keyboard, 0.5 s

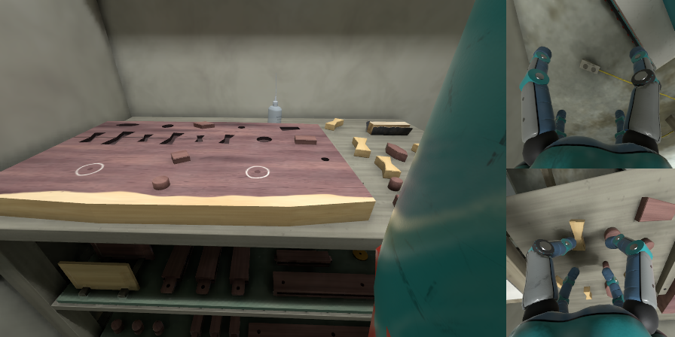R 391 163 303, 1 100 1, -56 0 83, 58, tips 0 -36 123, 36 0 123, 0 36 123, -35 0 123. L -205 661 -405, 0 100 0, 62 0 79, 126, tips 0 73 123, 73 0 123, 0 -73 123, -73 0 123. Base. Head -52 30. Camera 1039, 0 50 86, 100 0 0

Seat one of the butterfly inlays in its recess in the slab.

R> d18 f31 s15
